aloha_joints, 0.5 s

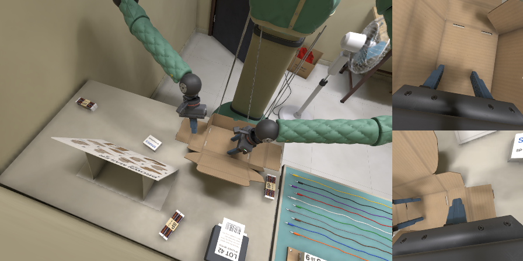R joints 52 51 -88 116 41 -52 65, 650 -145 868, 35 31 -89, 21 -95 -24, 0. L joints 50 41 -87 108 60 -50 -15, 611 32 818, 7 -47 -88, -99 -14 0, 63. Torso joints 865. Base. Camera 1101 49 1641, -50 -20 -84, -45 89 5
[0.866, 0.722, -1.522, 1.883, 1.049, -0.865, -0.260, 0.57, 0.914, 0.896, -1.527, 2.020, 0.715, -0.914, 1.141, 0.00, 0.865, 0.000, 0.000, 0.000]

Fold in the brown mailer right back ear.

[0.860, 0.715, -1.527, 1.872, 1.039, -0.859, -0.261, 0.58, 0.953, 0.805, -1.514, 1.818, 0.732, -0.861, 1.060, 0.00, 0.864, 0.000, 0.000, 0.000]
